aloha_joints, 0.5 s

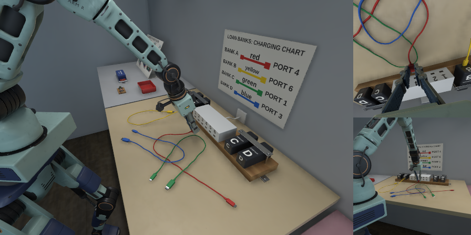R joints -3 38 18 103 -19 20 5, 592 199 919, 32 18 -93, -47 88 1, 16. Torso joints 380. Base. Camera 573 -384 1368, -7 82 -56, 100 7 -3
[-0.061, 0.661, 0.319, 1.801, -0.330, 0.346, 0.082, 0.11, 0.380, 0.000, 0.000, 0.000]

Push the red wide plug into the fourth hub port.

[-0.046, 0.668, 0.333, 1.793, -0.327, 0.350, 0.067, 0.06, 0.380, 0.000, 0.000, 0.000]
